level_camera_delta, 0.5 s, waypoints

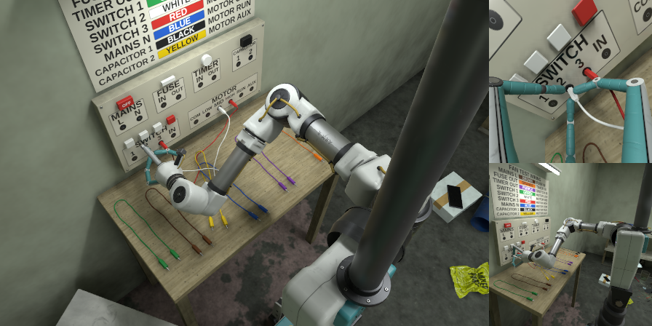R -302 930 751, -55 27 79, 40 92 -3, 18, tips 0 -17 167, 12 5 167, -14 8 168. Base. Camera 1036, 1 80 60, 100 -1 0

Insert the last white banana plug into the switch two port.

R511499489520489519505t500500500i505506502m500500500 B500500500
